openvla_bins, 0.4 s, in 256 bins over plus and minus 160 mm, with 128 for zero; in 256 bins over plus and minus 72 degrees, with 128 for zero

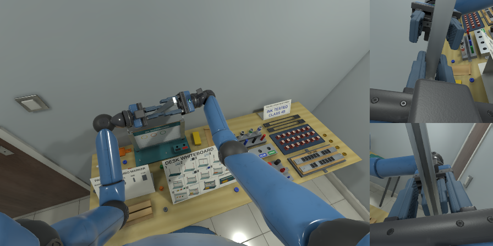R -82 -64 654, -86 26 -45, -29 -96 1, 45. L -110 -53 688, 86 -26 44, 29 96 -2, 20. Base. Head 0 52. Camera 997, 0 -62 -78

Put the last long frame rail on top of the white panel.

146 122 138 128 128 128 121 110 133 119 128 128 128 27 128 128 128 128 128
